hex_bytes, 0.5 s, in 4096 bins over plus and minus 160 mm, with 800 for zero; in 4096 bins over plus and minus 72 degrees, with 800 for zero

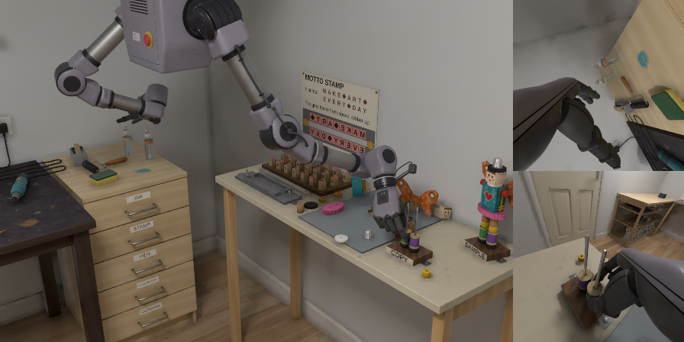R 395 784 1471, 41 91 -10, -40 8 -91, 11, tips 15 28 124, 22 64 125, 5 45 63, -12 43 56, -28 40 51. L -512 631 2156, -90 42 11, -23 -24 -94, 96, tips 15 12 123, 26 -105 124, 5 -106 125, -16 -106 122, -40 -102 103. Base. Camera 1643, -1 37 93, 100 3 0

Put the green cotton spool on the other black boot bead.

800800800800800800CC37D870B82B80F8ED83680080080E7FF7FF80E800800800800800800800800800000800800800800800800800800800800800800800800800800800800
